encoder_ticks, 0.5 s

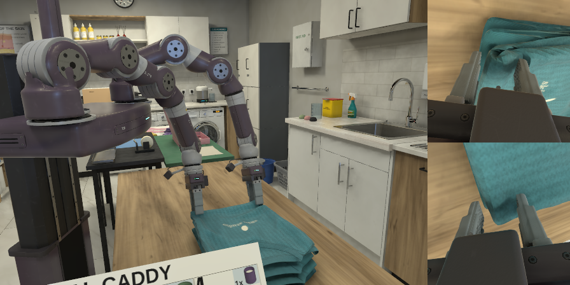R joints -67 82 19 51 -19 43 60, 266 173 892, 12 -30 -95, 38 -86 32, 45. L joints 20 69 34 61 58 24 -52, 468 255 893, 14 -32 -94, 36 -86 35, 45. Torso joints 949. Base. Camera 449 -760 1346, -12 97 -22, 99 12 -4
1282,2986,2261,2633,1827,2536,2726,45,2274,2839,2439,2742,2706,2324,1457,45,949,0,0,2048

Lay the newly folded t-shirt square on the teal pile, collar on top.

1286,2880,2297,2713,1892,2450,2674,65,2309,2764,2447,2806,2669,2333,1459,65,950,0,0,2048
